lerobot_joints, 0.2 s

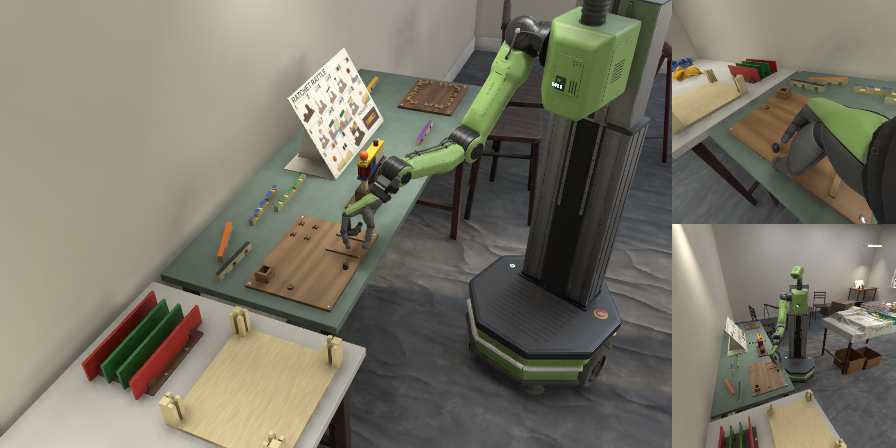R joints 32 5 71 -51 60, 726 -196 58, 46 44 -77, 69 -73 0, 16, tips 15 26 124, 15 68 126, 7 44 74, -10 40 65. Torso joints 661. Base. Camera 1617 758 1131, -52 -60 -61, -73 68 -5
{"j1.pos": 31.7, "j2.pos": 5.4, "j3.pos": 71.2, "j4.pos": -51.1, "j5.pos": 59.9, "grip.pos": 16, "thumb_x.pos": 15.0, "thumb_y.pos": 25.6, "thumb_z.pos": 124.5, "index_x.pos": 14.7, "index_y.pos": 68.4, "index_z.pos": 125.7, "middle_x.pos": 6.6, "middle_y.pos": 43.9, "middle_z.pos": 74.4, "ring_x.pos": -9.8, "ring_y.pos": 39.8, "ring_z.pos": 65.5, "t1.pos": 660.6, "forward.pos": 0.0, "left.pos": 0.0, "turn_left.pos": 0.0}

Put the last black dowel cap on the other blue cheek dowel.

{"j1.pos": 31.8, "j2.pos": 5.3, "j3.pos": 70.6, "j4.pos": -50.4, "j5.pos": 59.7, "grip.pos": 16, "thumb_x.pos": 15.2, "thumb_y.pos": 26.1, "thumb_z.pos": 124.4, "index_x.pos": 14.6, "index_y.pos": 68.0, "index_z.pos": 125.6, "middle_x.pos": 6.6, "middle_y.pos": 44.0, "middle_z.pos": 74.6, "ring_x.pos": -9.8, "ring_y.pos": 39.8, "ring_z.pos": 65.6, "t1.pos": 660.6, "forward.pos": 0.0, "left.pos": 0.0, "turn_left.pos": 0.0}
